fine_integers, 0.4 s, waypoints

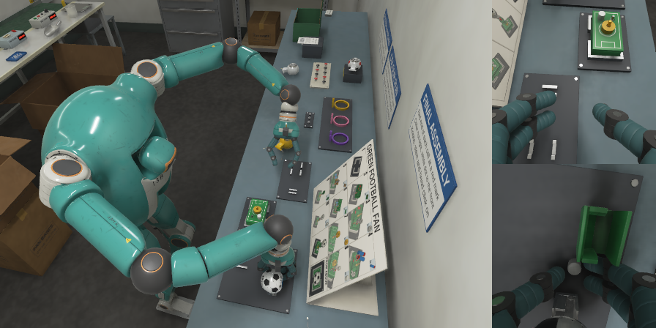R 558 -201 23, 0 0 -100, 98 18 0, 18, tips 0 -18 145, 12 18 146, -12 17 146. L 517 168 108, 1 -58 -82, -100 -1 0, 37, tips 0 28 145, 12 -26 147, -12 -27 147. Base. Camera 618 -634 936, -20 67 -72, 97 23 -6
55811,-20144,2258,-20149,-24059,9,1838,0,-1793,14529,1151,1771,14643,-1151,1738,14639,51747,16838,10764,18778,-18618,5993,3694,0,2770,14508,1151,-2606,14659,-1152,-2661,14718,0,0,0

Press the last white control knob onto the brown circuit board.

55756,-20132,2105,-20138,-24080,36,1064,0,-1406,14526,1151,1360,14637,-1152,1328,14632,51735,16848,10667,18759,-18706,5981,3695,0,2766,14514,1152,-2526,14669,-1152,-2632,14714,-9,53,3
